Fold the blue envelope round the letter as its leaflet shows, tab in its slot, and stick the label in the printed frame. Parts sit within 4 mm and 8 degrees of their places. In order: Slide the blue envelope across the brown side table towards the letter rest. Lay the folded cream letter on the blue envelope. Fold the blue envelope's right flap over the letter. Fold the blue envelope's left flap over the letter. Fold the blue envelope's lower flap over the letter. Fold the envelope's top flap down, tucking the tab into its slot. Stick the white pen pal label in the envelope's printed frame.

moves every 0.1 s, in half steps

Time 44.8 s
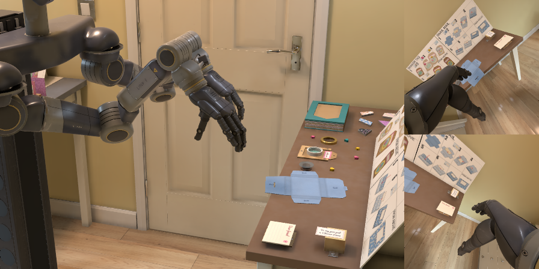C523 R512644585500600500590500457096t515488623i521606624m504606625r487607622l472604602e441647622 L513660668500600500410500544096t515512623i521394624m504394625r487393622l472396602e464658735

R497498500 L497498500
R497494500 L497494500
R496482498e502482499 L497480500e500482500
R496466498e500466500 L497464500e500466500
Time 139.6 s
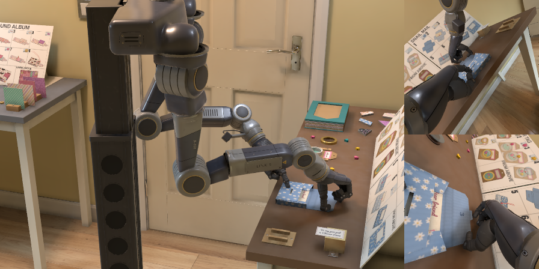C523 R597715627521597485575494566024t516520606i517574607m506544574r490540566l478539560e494676601 L556713663518597482432526569000t532422594i529389621m505460564r490462558l478462554e457671682

R498506501500494500500
R498506501502490499500
R497506502502484499500t502500501 Li500505502
R497506502502482499500
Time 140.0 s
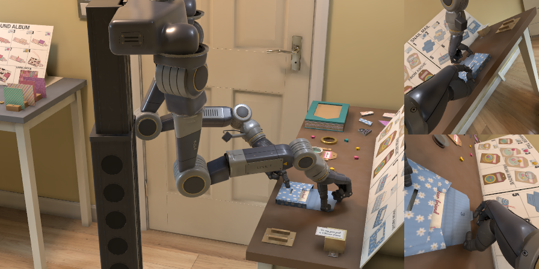C523 R596715627522597487570493571024t516520606i516574607m506544574r490540566l478539560e494676601 L556713663518597482432526569000t532422594i529389621m505460564r490462558l478462554e457671682

R496504501503484498500
R496504501505484497500
R494506502505482497500 Li501505502
R494506502504482499500 L499506498
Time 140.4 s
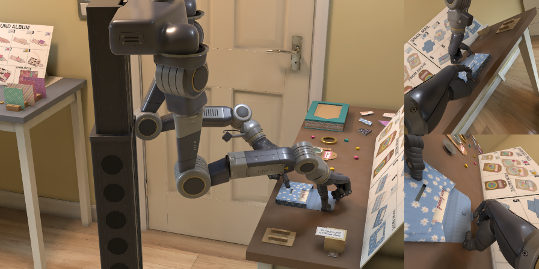C523 R596715628526596493560490579024t517520606i516574607m506544574r490540566l478539560e494676600 L557713663518597482432526569000t532422594i529389621m505460564r490462558l478462554e457671682

R494508502501480502500
R495508503497482502500 Li500506502
R495508503493484505500
R497508502492486506500
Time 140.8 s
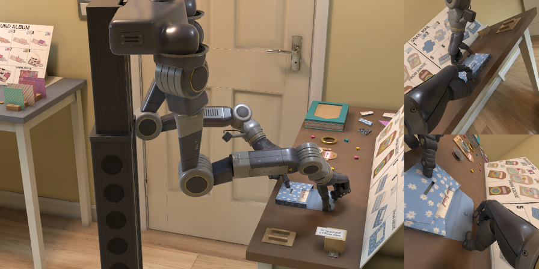C523 R595715629525597494550492587024t517520606i516574607m506544574r490540566l478539560e497676601 L557713663518597482432526569000t532422594i529390621m505460564r490462558l478462554e457671682

R497508500492492506500i500500501e512494516
R497508500493496505500t500499501e505496514 Li500505502
hold
hold
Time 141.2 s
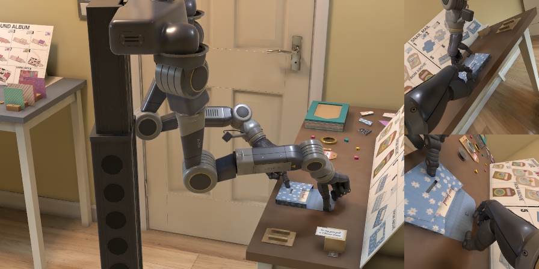C523 R595715629523597491546497589024t518520607i516573607m506544574r490540566l478539560e499675604 L557713663518597482432526569000t532422594i529390621m505460564r490462558l478462554e457671682

Rt500499501i500501501
hold
Rt500498501
hold
R496506498t500498500 Li499506502
R497500500i500502501
R500492497500500500500
R503482498t499500500
